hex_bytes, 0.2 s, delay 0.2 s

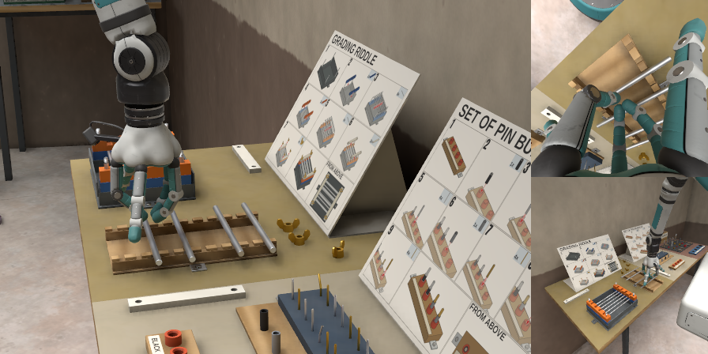R -187 513 1294, 0 100 0, 97 0 25, 7, tips 0 -11 143, 108 -35 133, 7 9 144, -7 10 144, -109 -36 132. Base. Camera 578, 0 33 94, 100 1 0

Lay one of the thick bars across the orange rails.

8028058537E97FD7E3FCA8007AC84A80C7FB7EB82C8408407D984A8427DF7F77EC800800800
